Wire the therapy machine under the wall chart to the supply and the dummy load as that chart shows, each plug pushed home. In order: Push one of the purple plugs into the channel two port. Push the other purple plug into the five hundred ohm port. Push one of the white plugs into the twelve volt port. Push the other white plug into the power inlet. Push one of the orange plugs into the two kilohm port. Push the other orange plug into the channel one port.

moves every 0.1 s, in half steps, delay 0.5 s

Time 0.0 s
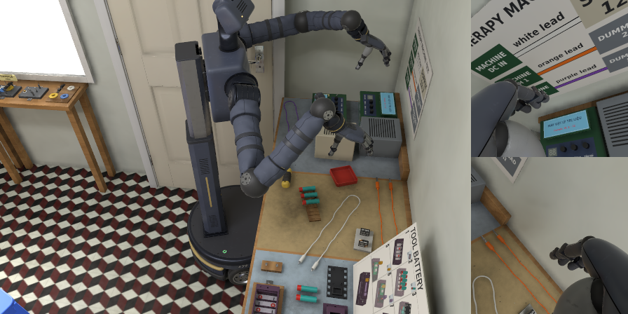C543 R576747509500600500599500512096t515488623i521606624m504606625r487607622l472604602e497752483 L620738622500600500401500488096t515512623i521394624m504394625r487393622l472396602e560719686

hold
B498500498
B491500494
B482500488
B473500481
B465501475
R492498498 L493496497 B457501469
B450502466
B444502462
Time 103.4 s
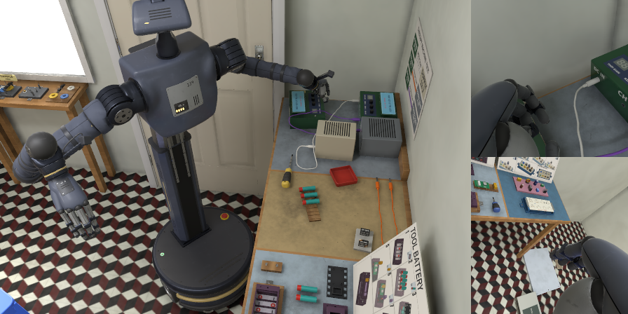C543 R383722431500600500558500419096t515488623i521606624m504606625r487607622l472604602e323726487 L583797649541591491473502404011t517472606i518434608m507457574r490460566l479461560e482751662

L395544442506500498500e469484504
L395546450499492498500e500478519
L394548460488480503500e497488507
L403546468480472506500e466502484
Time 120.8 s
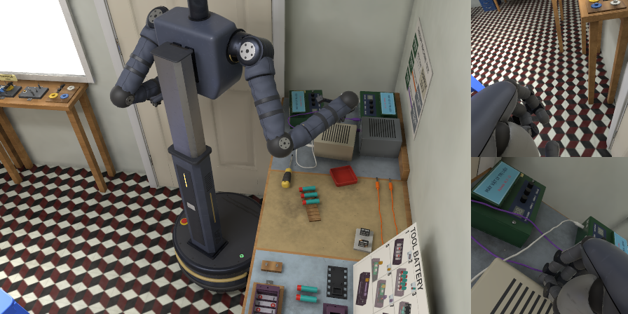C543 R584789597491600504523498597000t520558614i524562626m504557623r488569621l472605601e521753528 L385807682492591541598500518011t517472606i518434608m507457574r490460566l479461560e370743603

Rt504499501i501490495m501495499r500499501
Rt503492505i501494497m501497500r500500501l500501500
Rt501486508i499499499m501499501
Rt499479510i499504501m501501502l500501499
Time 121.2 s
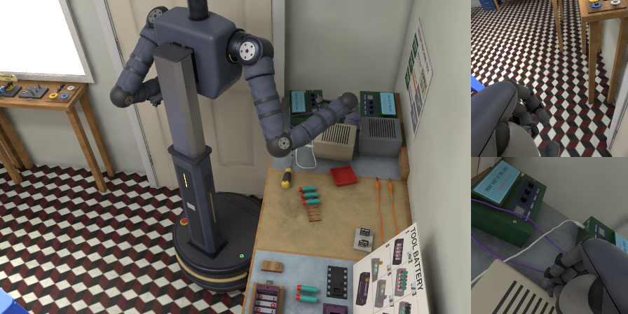C543 R584790597491600504523498597000t513562612i520555623m503554622r488565620l472605601e521754528 L385807682492591541598500518011t517472606i518434608m507457574r490460566l479461560e370743603

Rt499475511i500505502m500502502r500501500l500499501
Rt499476510m500501501l499500500
Rt499480508i499501500l500501500
Rt501495503i499492497m501495498r500498500l500499501
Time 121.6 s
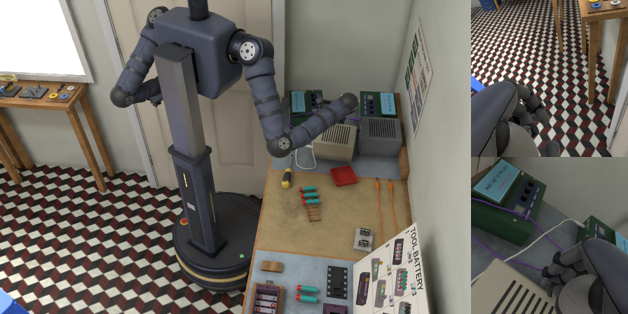C543 R584790597491600504523498597000t515561613i523555623m504554623r488564621l472606601e520754528 L385807682492591541598500518011t517472606i518434608m507457574r490460566l479461560e370743603

Rt503508495i498484493m501491496r500496499l501497502
Rt504512492i498482492m501490495r500496499l500496502
Rr500496499
R492514488t503509494i494487494l499500500
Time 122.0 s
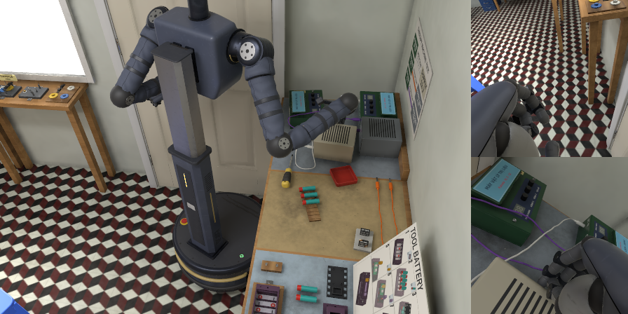C543 R584791597491600504523498597000t514559614i523558624m504556625r488565621l471606601e520754528 L385807682492591541598500518011t517472606i518434608m507457574r490460566l479461560e370743603

Rt501504498i494493497r500498500l500503499
Rt502505498i494491496m500496498r500498500
Ri497487495m500494498l501499500
Rt504505497i498486493r500498500l500497502
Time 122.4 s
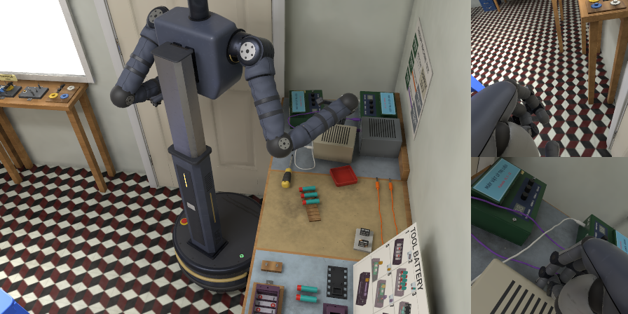C543 R584791597491600504523499597000t517564611i527549621m504550622r488561620l472603603e520754528 L385807682492591541598500518011t517472606i518434608m507456574r490460566l479461560e370743603

Rt505502499i501487494m502494498l500497502
Rt505496503i502492495m502496498l500498501
Rt501489507i498498498m501499499r500501501
Rt498483510i497505502m500502502r500502501l500501500
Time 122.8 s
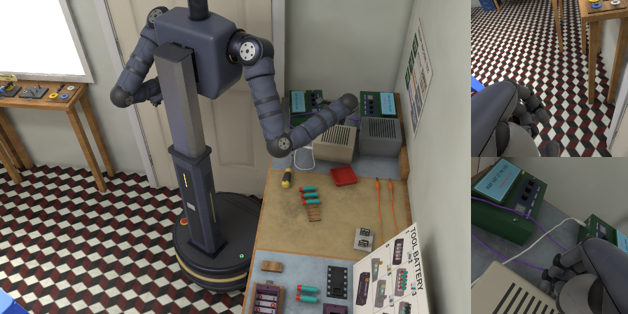C543 R584791597490599504523499597000t514567610i521551622m503550622r488558620l472604602e520754528 L385807682492591541598500518011t517472606i518434608m507457574r490460566l479461560e370743603

Rt498477512i499506502m500503502r500502501l500502499
Rt498475512i500505501m500503501l500501500
Ri500504501l500499500
Rt498479509i500502500m500499499l499500500
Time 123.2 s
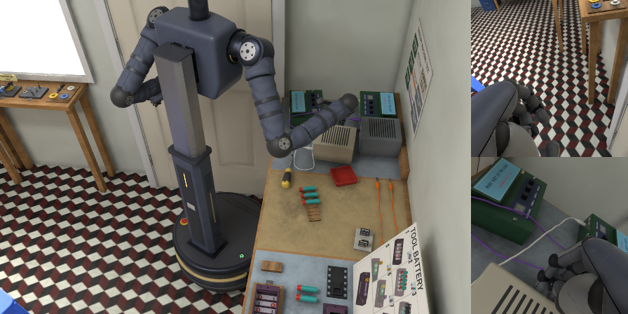C543 R584791596490599503523499597000t517566611i525548621m504549622r488557620l472599605e520754528 L385807681492591541598500518011t517472606i518434608m507457574r490460566l479461560e370743603

Rt499490505i499495498m500495498r500499500l500505497
Rt502504497i498487494m501491495r500497499
Rt504516488i497480491m502487493r500495498l500503499
Rl500501499
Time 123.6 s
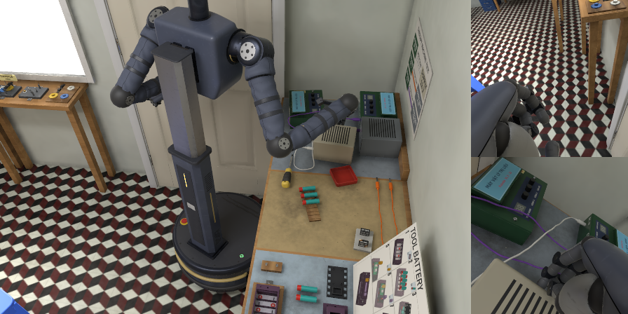C543 R584791596490599503523499597000t514560616i524556624m503555626r488559621l472600604e520754528 L385807682492591541598500518011t517472606i518434608m507457574r490460566l479461560e370743603

Rl500499501
Rt502477510i503506502m501500500r500504502l500498501
Rt503483508i503504501m502498499r500498502l500493503
Rt505498502i502495498m502493497l500486506
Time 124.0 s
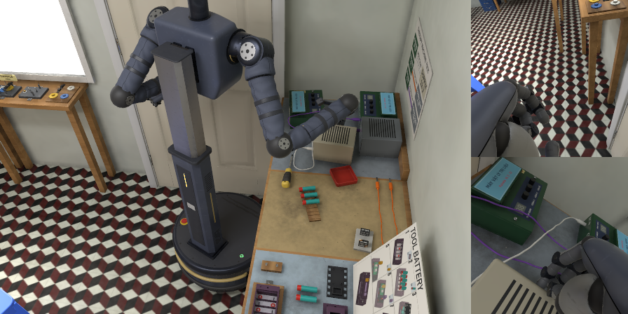C543 R584791596490599503523499597000t515561615i524553623m503554625r488557621l472604602e520754528 L385807681492591541598500518011t517472606i518434608m507457574r490460566l479461560e370743603

Rt505511493i499485493m502488494l500480505
Rt503503497i499490496m501491495r500496498l500477503
Rt501495501i500496499m501494497r500497499l500476500
Rt500488504i500501501m501496498r500499500l500476500
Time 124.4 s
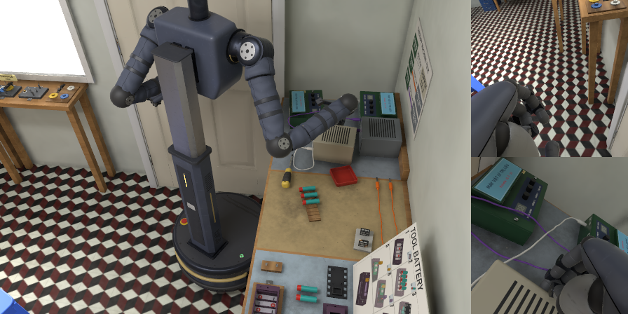C543 R584791596490599503523499597000t513561615i520555624m503555626r488556621l472602604e520754528 L385807682492591541598500518011t517472606i518434608m507457574r490460566l479461560e370743603

Rt499481507i500505503m501499500r500501500l500482500
Rt499481507i500505503r500499500
Ri500505502r500499500
Rt499492504i499498499m500495497r500498499
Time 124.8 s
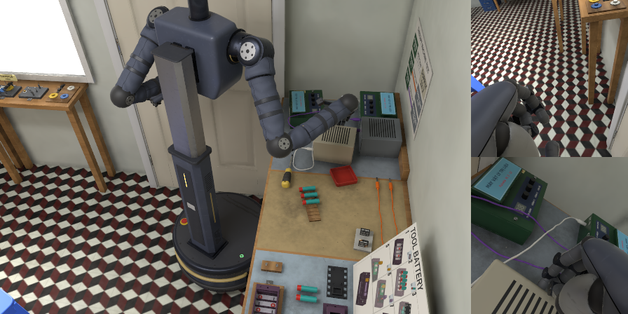C543 R584792596490599503523499597000t514561614i523554623m503554625r488552621l472576610e520754528 L385807681492591541598500518011t517472606i518434608m507457574r490460566l479461560e370743603

Rt501508497i498487494m500492495r501496498
Rt504520488i498479490m501488493r501494497
Rt504520488r501495498
Rt503515491i494487493
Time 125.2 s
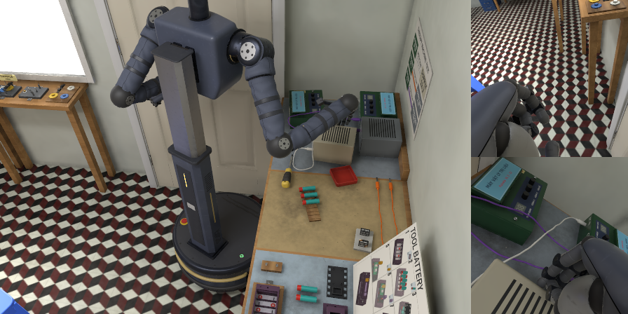C543 R584792596490599503523499597000t515555615i523559627m504554626r487553622l472554610e520754528 L385807682492591541598500518011t517472606i518434608m507457574r490460566l479461560e370743603

Rt501506497i494493496m500494497r500499500
Ri494492496m500493497l500499500
Rt503505498i495489495r500499500
Rt504505497i497488494r500498499
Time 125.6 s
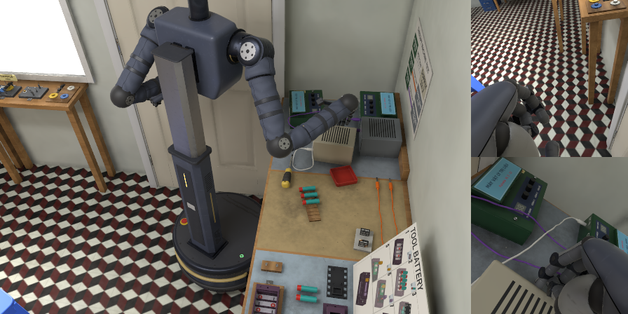C543 R584792596490599503523499597000t517565610i527549622m504549623r488549620l472554610e520754529 L385807681492591541598500518011t517472606i518434608m507457574r490460566l479461560e370743603

Rt504505497l501499500
Rt503499501i499492496m502494497r500499500
Rt500492506i497499499m501497499r500501501l500499500
Rt499486509i497503501m501500500r500502501
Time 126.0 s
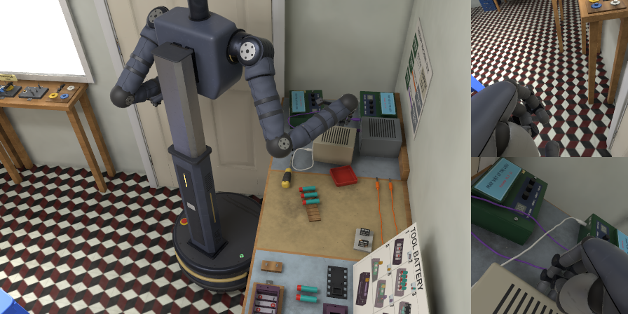C543 R584792596490599503523499597000t515569609i523550622m503549623r488548620l472553610e520754528 L385807681492591541598500518011t517472606i518434608m507457574r490460566l479461560e370743603

Rt498480512i498505502m500501501r500502501
Rt497475513i500507502m500502501r500502501
Rt497475513
Rt497475512i501505500
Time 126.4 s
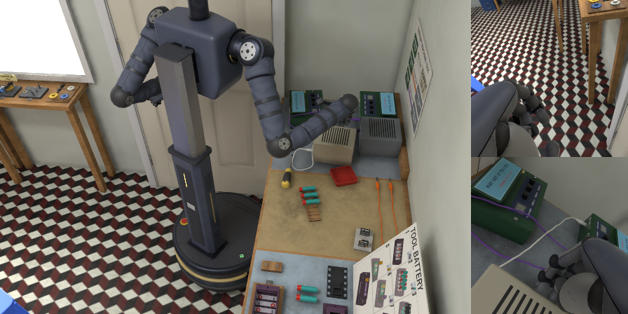C543 R584792596490599503523499597000t516570610i525548621m504547623r488547620l473552610e520754528 L385807681492591541598500518011t517472606i518434608m507457574r490460566l479461560e370743603

hold
Rt497478510
Rt497483507i501502500
Rm501496497
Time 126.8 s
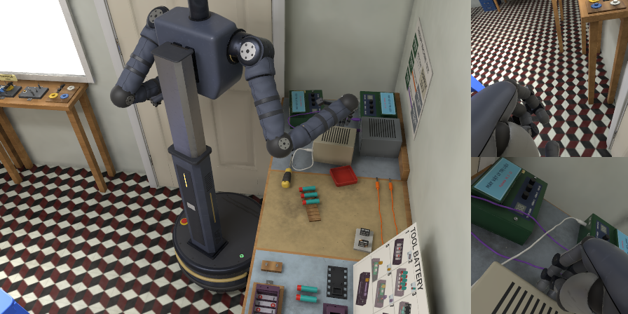C543 R584792596490599503523499597000t515568612i523553624m503552626r488551622l472552610e520754528 L385807682492591541598500518011t517472606i518434608m507457574r490460566l479461560e370743603

hold
Rt497487504i499500500
Rt500503497i498491497m501490495r501495497
R494506492t502517487i497483493m501486492r501493496
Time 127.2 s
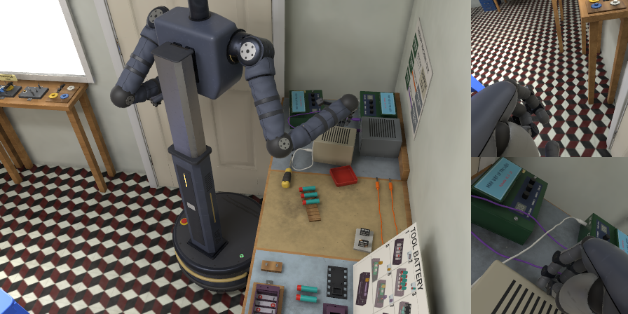C543 R584792596490599503523499597000t514559618i524556623m503554627r487553623l472552610e520754528 L385807681492591541598500518011t517472606i518434608m507457574r490460566l479461560e370743603

R495508496t504521484i496480491m502484491r501492496
R496512498t504518487i494485494m502487493r500495498
R498512497t503506496i497488495r500499500
Ri499488494r500498499
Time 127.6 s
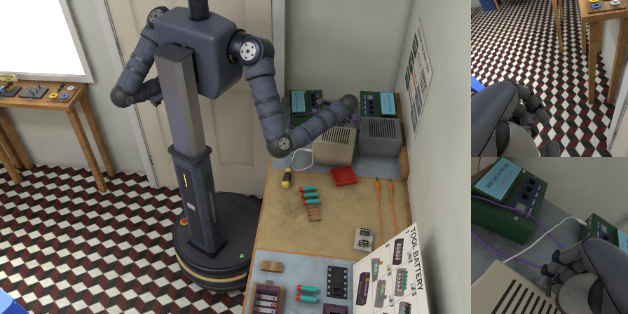C543 R584792596490599503523499597000t515557619i525557623m503555627r487554623l472552610e520754528 L385807681492591541598500518011t517472606i518434608m507457574r490460566l479461560e370743603

Rt503502499i496492496l500499500
R498498497500500500500t503502499i497491495
R498500497t504502499i499490495m503492495
Rt503502499
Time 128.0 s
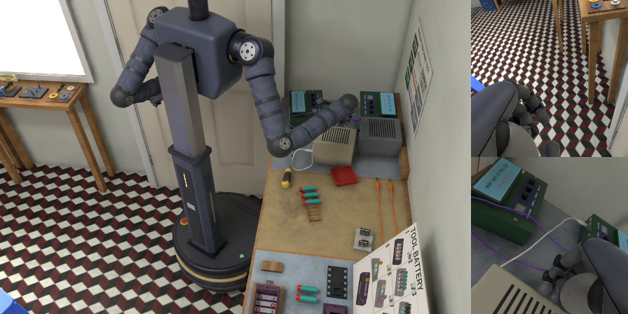C543 R584792598490599504523499597000t514571609i524548621m502548623r488547620l472552610e521754529 L385807682492591541598500518011t517472606i518434608m507457574r490460566l479461560e370743603

Rt504503500i502492496m500497499l500502500
Rt503503500m499498499
Rt503502502i503493496m499499500r500500501
R501504504t503496505i505497498m499500500r500501501
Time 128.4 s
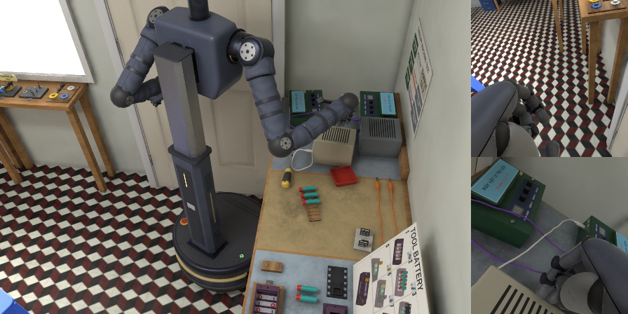C543 R585791599491599504523498597000t513573608i520544619m504544621r488546619l472551610e522754530 L385807681492591541598500518011t517472606i518434608m507457574r490460566l479461560e370743603

R502506506t502490509i506500499m498502501r500502501 L499500498
R503506508t500483512i506503501m498503502r500503501 L500500500
R503506508t497479511i503509503m498505503r500504502
R502506511t497480508i502509504m498507504
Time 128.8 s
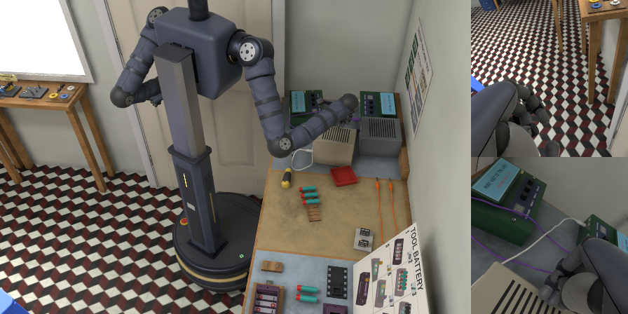C543 R585792598490599504523499597000t510573608i518543619m504543621r488546619l472552610e521754529 L385807681492591541598500518011t517472606i518434608m507457574r490460566l479461560e370743603

R504506514t497483505i499505503
R505496516t496490504i499501501
R507482517
R505466511
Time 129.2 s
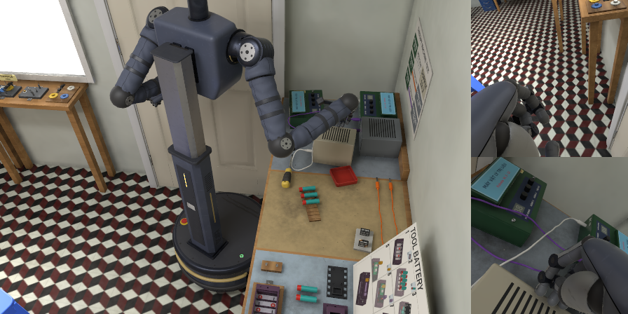C543 R585793599490599504523499597000t514565617i525546620m504543621r488546619l472553610e522755530 L385807681492591541598500518011t517472606i518434608m507456574r490460566l479461560e370743603

R504452502t496488503i500501501
R503464498t496488504
R502486499t496488503m498507504
Rt496491502i500499500
